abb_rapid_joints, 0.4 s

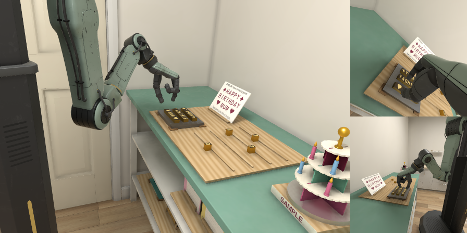R joints -26 2 125 -35 -100 34, 514 88 97, 2 -13 -99, 90 -42 7, 18, tips 20 30 149, 20 82 150, 7 53 90, -14 48 80. Torso joints 635. Base. Camera -246 -674 452, 68 63 -38, 70 -71 6
MoveAbsJ [-26.1,1.8,125.1,-35.2,-100.1,34.3], vmax, fine, tool0;
g_MoveTo 18.3;
Set_thumb [19.5,30.0,148.9];
Set_index [20.2,81.8,150.0];
Set_middle [7.5,53.0,89.7];
Set_ring [-13.6,48.1,79.7];
Set_torso [635.1];
Set_base [0.0,0.0,0.0];

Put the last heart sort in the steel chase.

MoveAbsJ [-22.2,5.1,132.2,-28.1,-107.7,30.9], vmax, fine, tool0;
g_MoveTo 23.3;
Set_thumb [19.9,27.3,148.9];
Set_index [19.7,85.0,150.0];
Set_middle [7.4,52.9,89.6];
Set_ring [-13.6,48.1,79.8];
Set_base [0.1,0.0,0.0];
